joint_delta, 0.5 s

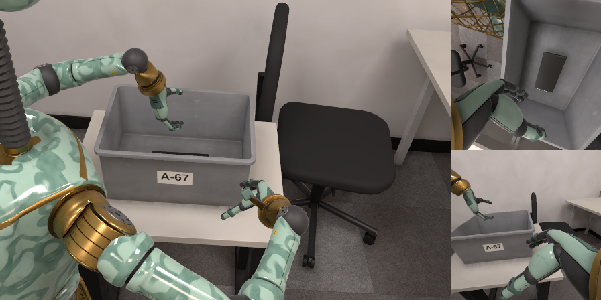R joints 41 62 138 96 113 54 -172, 407 -152 236, -28 69 -67, 94 35 -3, 81, tips 13 -10 103, 18 89 104, 3 89 106. L joints 66 38 124 100 59 85 71, 503 152 255, 87 8 -48, 41 41 81, 63, tips 13 -2 105, 18 -77 106, 4 -77 106. Torso joints 685. Camera -133 -598 991, 55 50 -66, 72 -69 7

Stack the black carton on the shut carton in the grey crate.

R500500500500500500500500t500500500i500500500m500500500 L505500501500504504501501t500501500i500499500m500499500
